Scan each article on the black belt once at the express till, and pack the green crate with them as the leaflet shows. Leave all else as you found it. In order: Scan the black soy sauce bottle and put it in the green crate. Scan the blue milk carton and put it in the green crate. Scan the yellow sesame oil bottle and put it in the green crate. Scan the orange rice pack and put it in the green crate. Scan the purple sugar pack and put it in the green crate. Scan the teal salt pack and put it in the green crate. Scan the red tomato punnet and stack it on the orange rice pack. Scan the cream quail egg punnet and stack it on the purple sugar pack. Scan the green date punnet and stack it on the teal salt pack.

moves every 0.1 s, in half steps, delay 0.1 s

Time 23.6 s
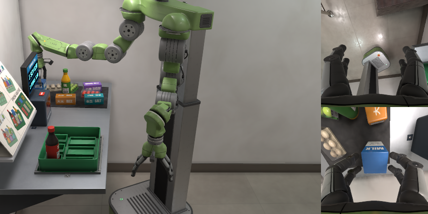C526 R334709739501600500500500400067t518459647i518542647m482542647r482458647e409649723 L509710531500600500401500512126t518574647i518426647m482426647r482574647e520666605

R502514500t500501500i500499500m500499500r500501500
hold
hold
Rt500504500i500496500m500496500r500504500
Rt500505500i500495500m500495500r500505500
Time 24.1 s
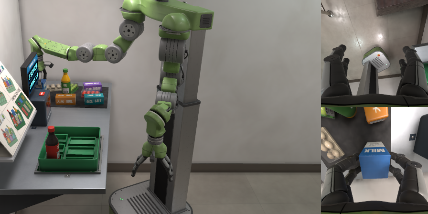C526 R334712739500600500499500400063t518460647i518540647m482540647r482460647e410652723 L509710531500600500401500512126t518574647i518426647m482426647r482574647e520666605

Rt500505500i500495500m500495500r500505500
Rt500505500i500495500m500495500r500505500
Rt500501500i500500499m500500499r500505500
Rt500503499i500496499m500496499r500504499
Rt500514496i500479495m500479495r500520495
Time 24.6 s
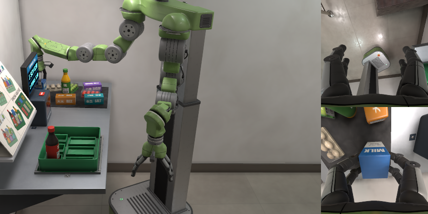C526 R334712739500600500499500400056t518465647i518537646m482537646r482466647e410652723 L509710531500600500401500512126t518574647i518426647m482426647r482574647e520666605

Rt500525492i500463488m500463488r500534488
Rt500530490i500457484m500457484r500541484
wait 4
R504496500
R506494497
hold
